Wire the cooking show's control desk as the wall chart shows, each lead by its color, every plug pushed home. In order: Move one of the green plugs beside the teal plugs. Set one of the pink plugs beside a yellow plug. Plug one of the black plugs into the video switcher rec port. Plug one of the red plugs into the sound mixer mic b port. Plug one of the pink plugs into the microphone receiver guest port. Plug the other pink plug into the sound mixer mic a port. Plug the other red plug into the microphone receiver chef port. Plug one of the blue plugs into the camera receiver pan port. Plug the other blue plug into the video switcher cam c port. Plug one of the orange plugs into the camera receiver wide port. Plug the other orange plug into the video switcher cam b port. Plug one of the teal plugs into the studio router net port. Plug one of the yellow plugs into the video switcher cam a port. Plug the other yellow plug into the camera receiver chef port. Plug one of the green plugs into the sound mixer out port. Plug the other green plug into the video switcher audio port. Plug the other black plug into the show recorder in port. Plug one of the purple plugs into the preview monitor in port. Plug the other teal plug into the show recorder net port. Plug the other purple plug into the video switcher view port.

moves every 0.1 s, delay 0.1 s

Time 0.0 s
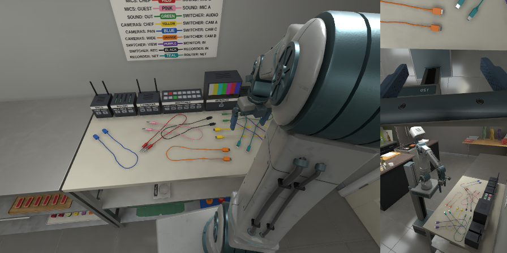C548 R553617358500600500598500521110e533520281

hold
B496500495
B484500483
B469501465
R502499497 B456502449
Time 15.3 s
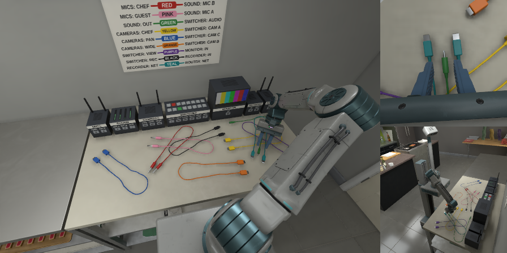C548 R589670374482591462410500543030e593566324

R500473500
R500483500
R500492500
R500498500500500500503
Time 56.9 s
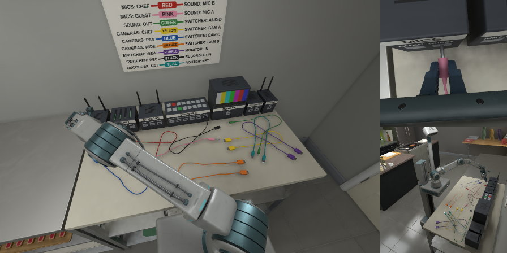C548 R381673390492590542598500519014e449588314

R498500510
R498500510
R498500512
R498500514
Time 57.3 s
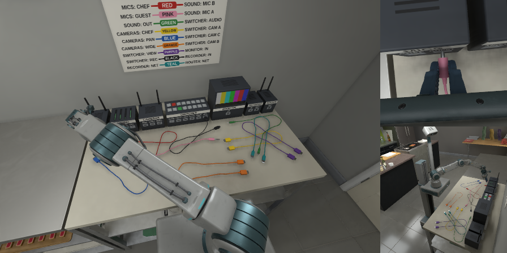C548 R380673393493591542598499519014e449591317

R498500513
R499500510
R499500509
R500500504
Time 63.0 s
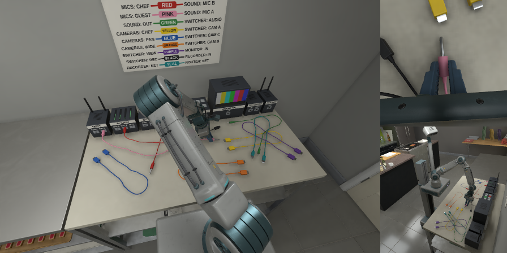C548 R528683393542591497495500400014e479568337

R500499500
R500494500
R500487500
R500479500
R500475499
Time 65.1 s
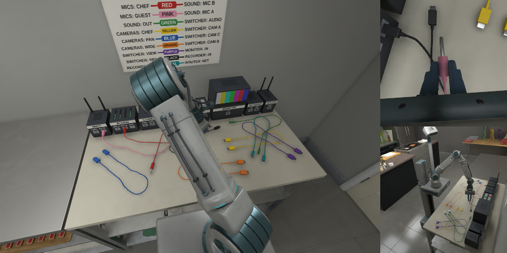C548 R518668398534590526560500420014e484550325

R482497506500470501500
R481497504500470501500
R479497503500470500500
R477498502500470500500
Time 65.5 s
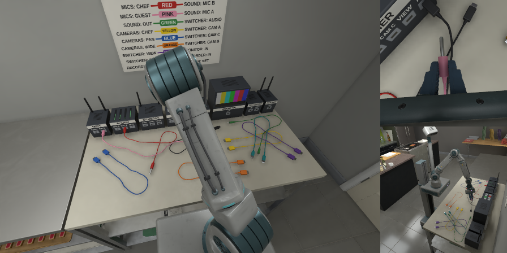C548 R510666400519590538589500455014e494544324

R476499501500471501500
R475499500500471501500
R472499500500470500500
R469500498500470500500
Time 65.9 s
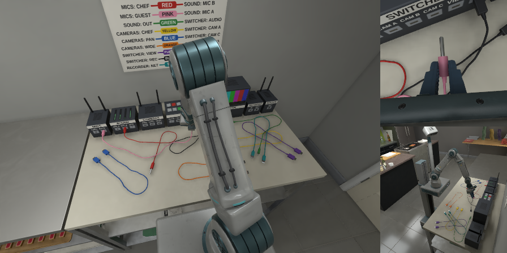C548 R500666400501590543600500499014e505540326

R464500497500470501500
R459499495500470501500
R450500492500473501500
R441500489500477501500
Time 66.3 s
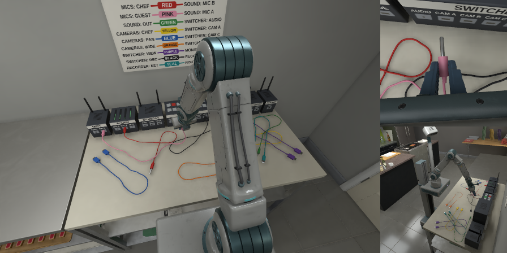C548 R484665399482590540590499543014e517541330

R436500487500484500500
R437500486500492500500
R438500484500499500500
R439500483500504500500
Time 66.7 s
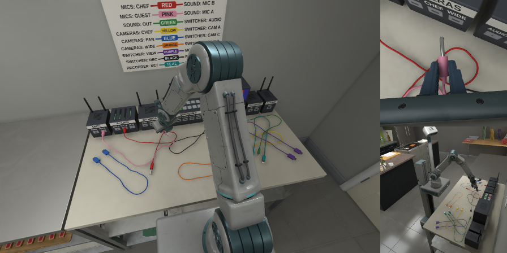C548 R458665393472590534577500564014e510544332

R440499481500507500500
R441498480500508500500e450508474
R442497478500511500500e451509470
R444498477501514500500e450512466
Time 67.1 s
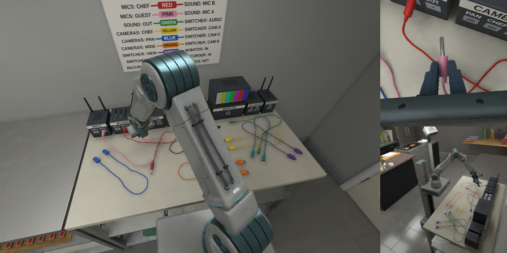C548 R432665385475590535582500557014e488546322

R443501479501517500500e450519467
R446505488501519500500e453528474
R460513510500518500500e462536493
R476520528500514500500e474540512
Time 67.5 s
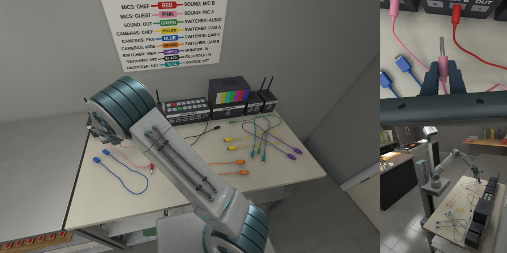C548 R408666376485590541594500535014e467555310

R489519531500509501500
R496513523501505501500
R499505511
R501502504500501500500
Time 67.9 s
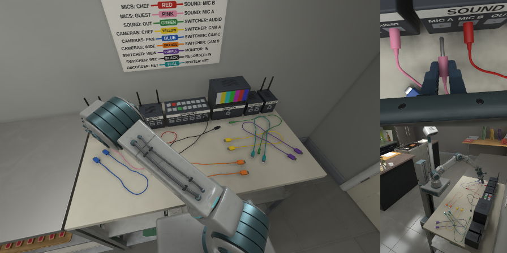C548 R400673387491590542598500520014e459569314

hold
hold
R500499503500499500500
R499499505
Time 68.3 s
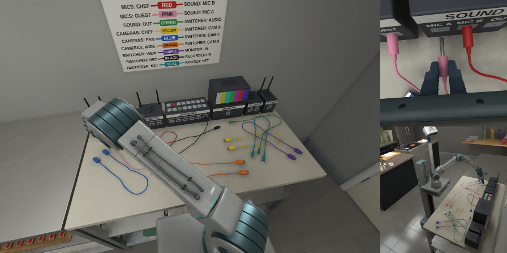C548 R400674388492590543598500519014e459570315

R499500506
R500501505
R500500505
R499500505
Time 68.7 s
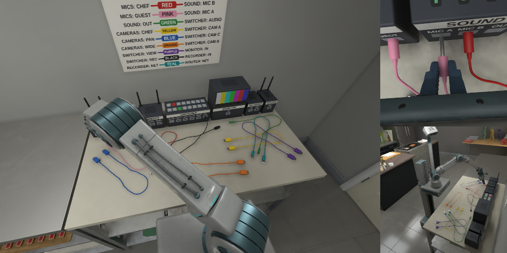C548 R400673390491590542598500520014e459571317

R498500506
R499500508
R499500509
R499500509
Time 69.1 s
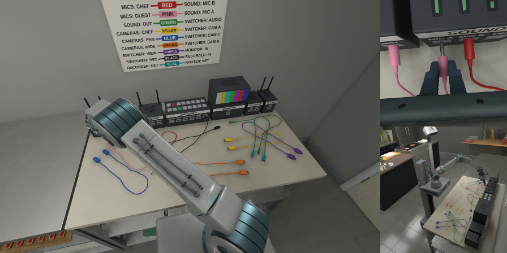C548 R399673393491590542598500520014e459572319

R499500510
R498500510
R498500510
R498500513
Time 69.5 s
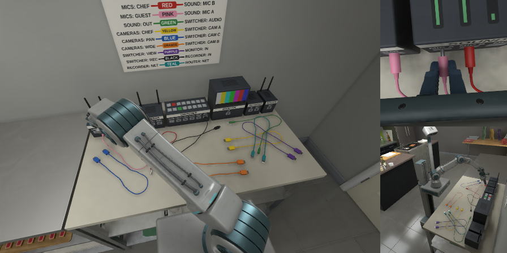C548 R399673396492590542598500520014e459575321

R497501514
R498501513
R498500510
R498500509
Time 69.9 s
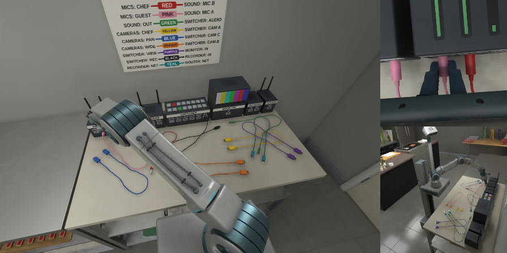C548 R398673399492591541598500520014e459577324

R499501504
R501501500
R501500499
R501500499
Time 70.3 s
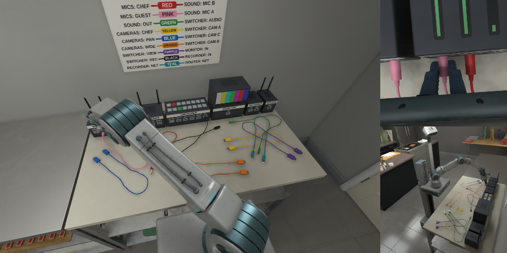C548 R398673398491590542598500520014e460576323

hold
hold
R501500500500500500514
R501500500500500500510
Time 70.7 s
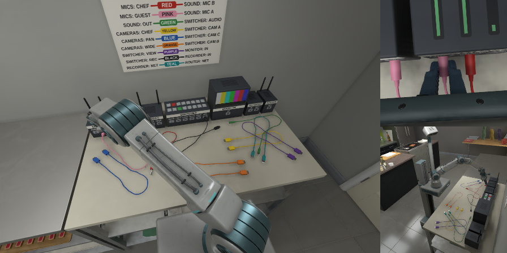C548 R398673398491590542598500521016e460575322

hold
hold
R500495497
R501486493
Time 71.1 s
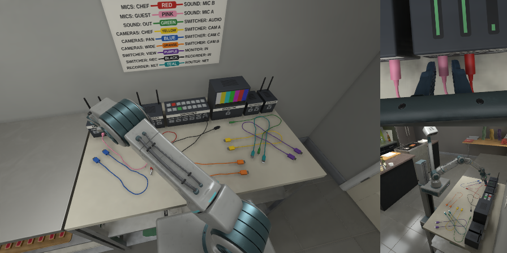C548 R398673397491590542598500521024e460575322

R505481491501495500500
R509482489501488500500
R513485490501483500504
R514487491501481500500
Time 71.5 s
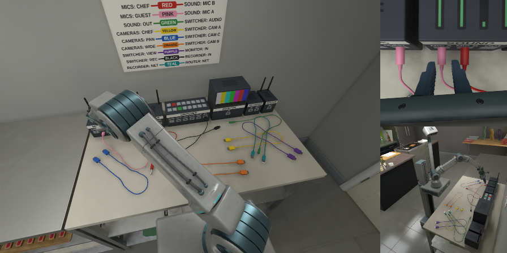C548 R401666393486590542595500532024e463567320

R514490490500479500500
R514491490500477501500
R516492490500476501500
R517492489500475501500
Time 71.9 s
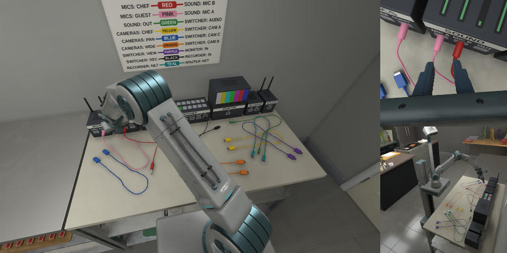C548 R407662389472589536579500561028e475556323

R518494488501473501503
R519495487500472501500
R520496486500471501500
R520498486500471502500
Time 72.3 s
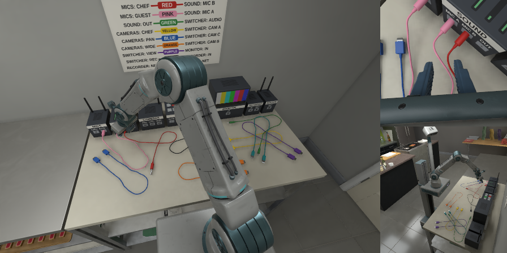C548 R415659384459588523549499587031e494551333

R520499486500471502500
R521499486499471502500
R521500486499471502500
R521501487499471502500
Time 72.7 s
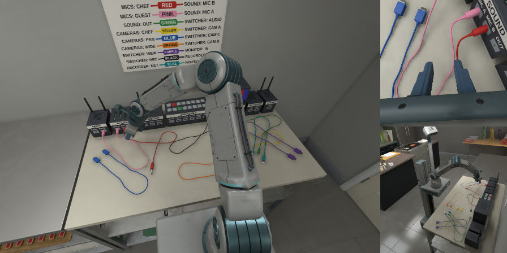C548 R424658378451587504507499600031e518556346

R521501486499470502500
R521502486499470502500
R521502486499471501500
R521502485498471501500e522531513
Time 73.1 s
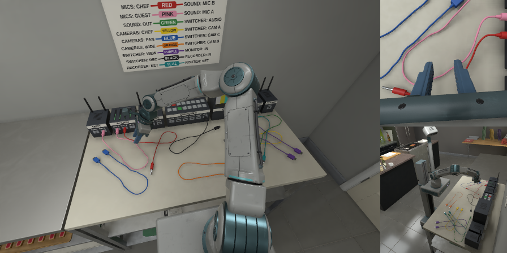C548 R433659372452585482463499593031e535569355

R521503485498471501500e517530512
R521503486499471501500
R520503486499471501500
R519504485498470501500
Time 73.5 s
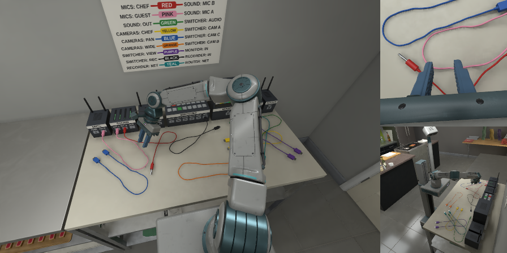C548 R443660366463584461427499568031e543580360

R518506486498470500500
R517506487498471500500
R514509487498472500500
R509513490498474500500
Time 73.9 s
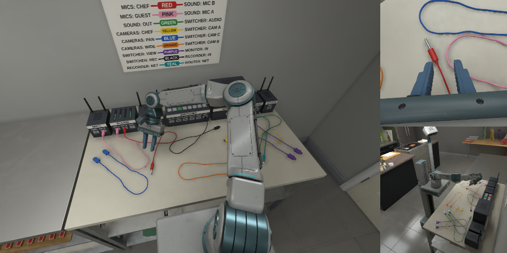C548 R451662360483583447405500531031e541588362

R504514493499478500500
R501512495499484500500e486514504
R501507497500491500500
R501503499
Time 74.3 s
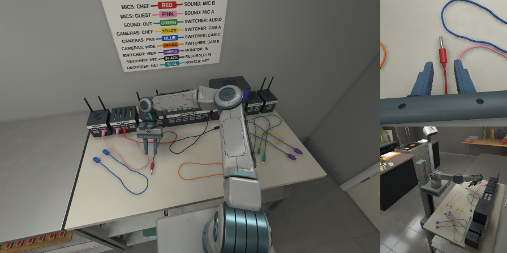C548 R452667357499582442400500502031e535594365

hold
R500500500500500500500
hold
R500503497500500500497
R500509493
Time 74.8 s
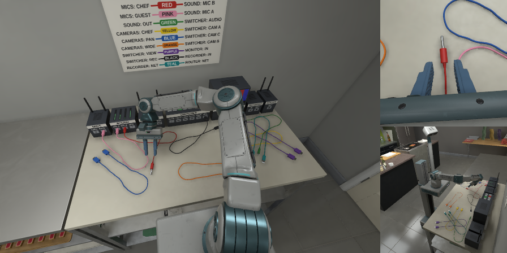C548 R452668357500582443400500500031e534595365

R500517488500499500500
R500524484500498500500
R500526485
R500523491
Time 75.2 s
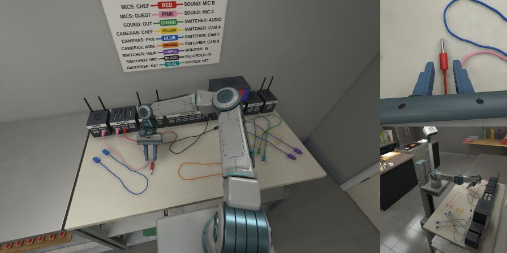C548 R453675352501582443400500499028e533597365

R500516496
R500509499
R500503500
hold
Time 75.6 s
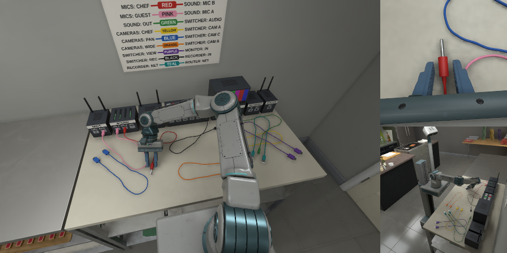C548 R453682350501582443400500498028e532601366

R500500500500500500472
hold
hold
hold
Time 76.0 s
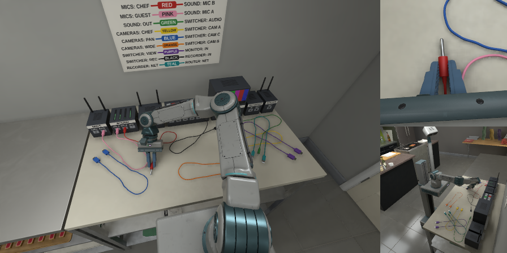C548 R452682350501582443400500498013e532601366

R500500502
R500499510
R500499518
R501499521e497506501
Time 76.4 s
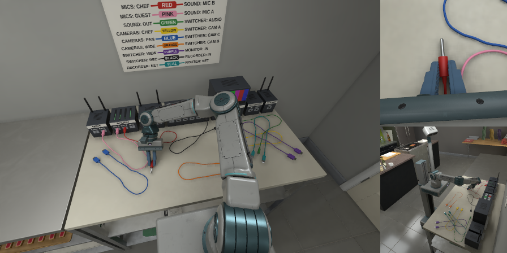C548 R452682353501582443400500498013e532601366

R500498520e497507501
R500494513
R500489504
R500481500
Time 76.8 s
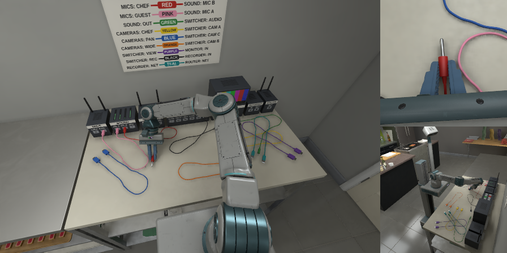C548 R452680359501582443400500498013e531603366

R500476500
R500477500
R500483500
R500491500
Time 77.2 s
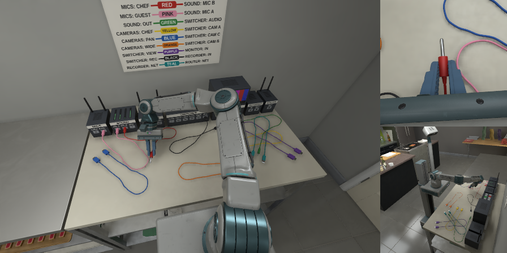C548 R452671360501582443400500498013e532597365

hold
hold
R500503503504500500500
R500505507509500500500
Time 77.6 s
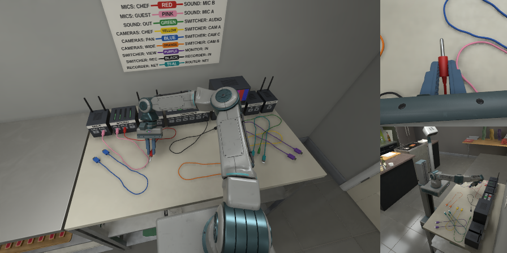C548 R452670360501582443400500498013e532596365

R500507509513500500500
R501507510515500500500
R500507510515500500500
R500507510515500500500e501486496
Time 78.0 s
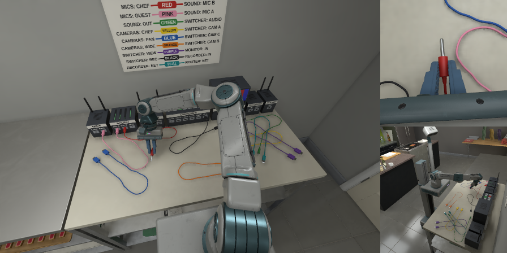C548 R452673364501592460400500499013e532590364

R500508510515500500500
R500508511515500501500
R500507509513500501500
R500505507511500500500
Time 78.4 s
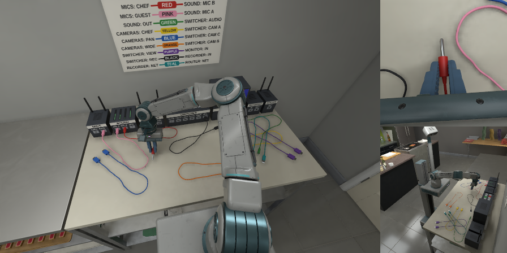C548 R452676368500598481400500499013e532584362

R500502504
R500501501502500500500
hold
hold
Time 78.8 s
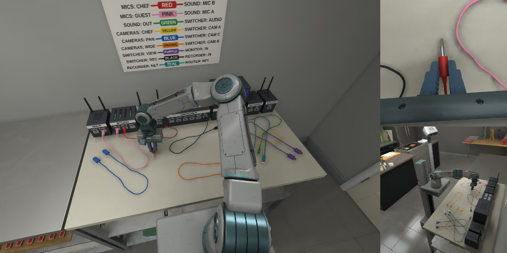C548 R452677369500599489400500499013e531581361

R496498502499505500500
R490495504498510500500
R484493506497517500500
R478491508497523501500
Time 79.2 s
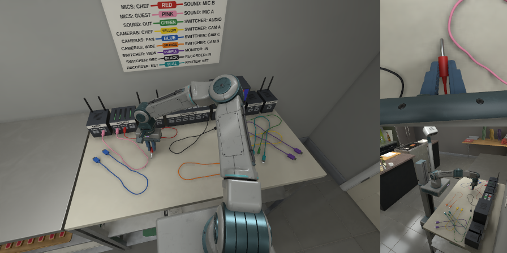C548 R449676371499599487400500509013e529581361

R475490510496527501500e487504501
R473489510496528502500
R472489510496529503500
R472489509496529503500
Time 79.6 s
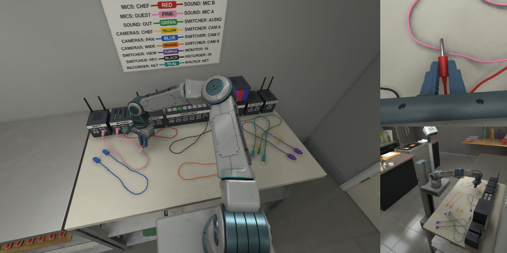C548 R438672375491598483412500548013e524582361

R472490506496529503500
R472492504497529504500
R472493502498529504500
R471493501498529505500e489493496
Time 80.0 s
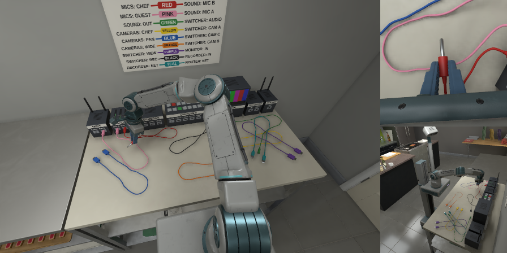C548 R426668377478596484441500581013e518581360

R471494499498529505500e488491494
R471495497499529505500e484487491
R471495496499529505500e480482487
R471496494500529505500e476480484
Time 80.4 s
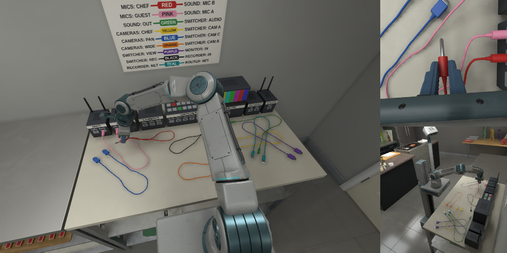C548 R413665376467594494481500598013e511576357

R471497493500529505500e471478480
R470497492501530505500e465476474
R470497491502530505500e458476467
R470498491502529505500e454479461
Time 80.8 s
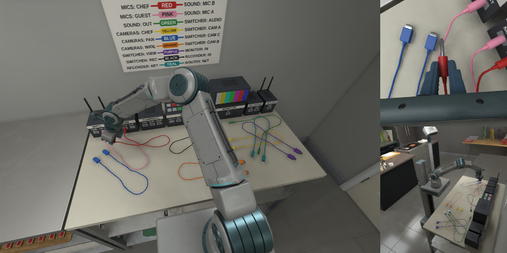C548 R400665373461591510526500597013e499567348

R470498492502529505500e451484457
R471499493503530504500e450490454
R472500494504530503500
R472501497504530504500
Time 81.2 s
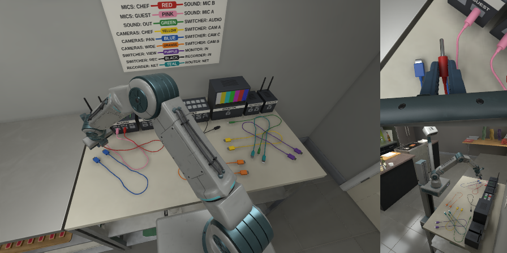C548 R387664369464588530564500577013e478561331

R473503503505530503500
R475507509505529502500
R481514520505527502500
R487519530504524502500
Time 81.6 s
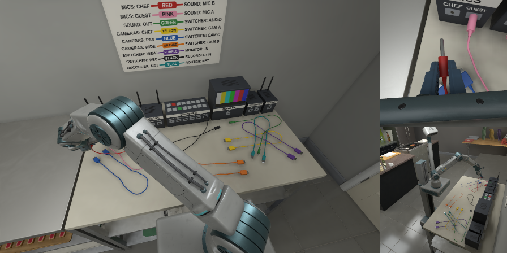C548 R376666371477585548591500542013e460568315

R493518529503517501500
R497513521502511500500
R499506510
R501502503501502500500
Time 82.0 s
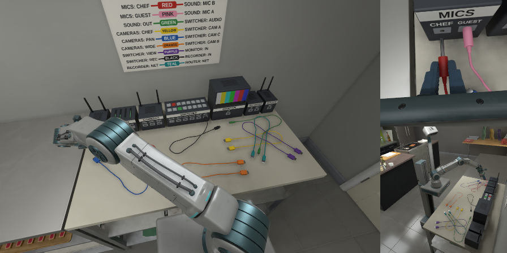C548 R372673382489582555598500520013e451585315

R501500501
hold
hold
R500500502
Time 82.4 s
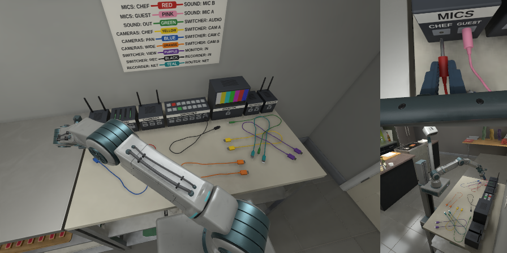C548 R372673382489582556598500519013e450586315

R500500505
R500501506
R500501505
R499500504
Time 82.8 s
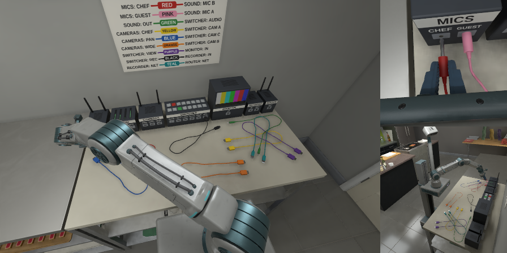C548 R372673384489582556598500519013e450588316

R499499505
R499499507
R499500508
R499500508
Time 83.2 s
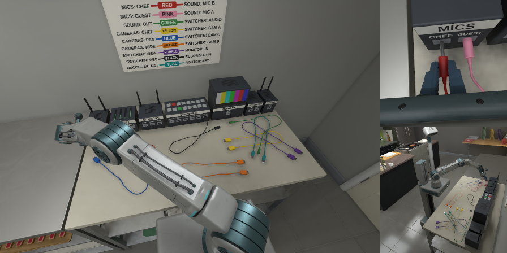C548 R372673387489582556598500519013e450590317

R499500508
R499500509
R498500511
R498500510
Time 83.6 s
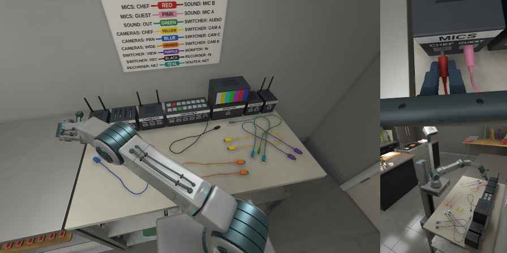C548 R371673390489582556598500519013e450593319

R498501512
R497501514
R497501514
R499501511
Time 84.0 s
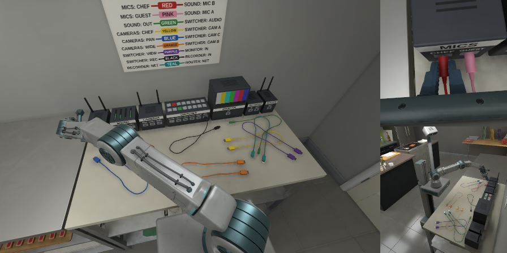C548 R370673393490583556598499519013e450597321

R499500508
R500500503
R501500499
R501500498
